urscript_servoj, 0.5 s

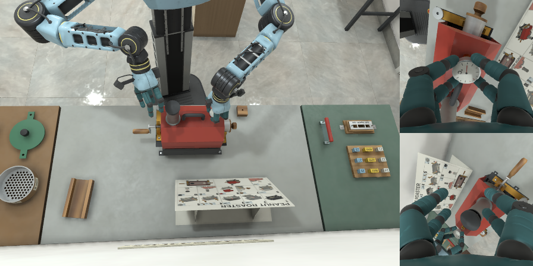R joints 69 68 -67 132 59 -81 -132, 477 -224 1214, 53 2 -85, -82 -25 -52, 52, tips 19 -34 131, 19 34 131, -19 34 131, -19 -34 130. L joints 75 9 -79 70 73 -92 -118, 518 0 1117, 0 -1 -100, 100 5 0, 15, tips 22 14 129, 19 -18 130, -19 -18 130, -19 18 131. Torso joints 912. Base. Camera 881 -247 2026, -31 17 -93, 30 95 8
servoj([1.1983, 1.1939, -1.1683, 2.3106, 1.0226, -1.4149, -2.3120]) # right
rq_move(135) # right
set_thumb([0.019, -0.034, 0.131]) # right
set_index([0.019, 0.034, 0.131]) # right
set_middle([-0.019, 0.034, 0.131]) # right
set_ring([-0.019, -0.034, 0.130]) # right
servoj([1.3017, 0.1543, -1.3729, 1.2216, 1.2732, -1.6133, -2.0612]) # left
rq_move(220) # left
set_thumb([0.022, 0.014, 0.129]) # left
set_index([0.019, -0.018, 0.130]) # left
set_middle([-0.019, -0.018, 0.130]) # left
set_ring([-0.019, 0.018, 0.131]) # left
set_torso([0.912])
set_base([0.000, 0.000, 0.0000])

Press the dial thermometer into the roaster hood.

set_thumb([0.019, -0.035, 0.130]) # right
set_middle([-0.019, 0.035, 0.131]) # right
set_ring([-0.019, -0.035, 0.130]) # right
servoj([1.2812, 0.1510, -1.3819, 1.2097, 1.2591, -1.5910, -2.0632]) # left
rq_move(255) # left
set_thumb([0.018, -0.001, 0.123]) # left
set_index([0.019, 0.009, 0.117]) # left
set_middle([-0.019, 0.008, 0.117]) # left
set_ring([-0.019, -0.010, 0.117]) # left
set_base([0.000, 0.000, -0.0002])
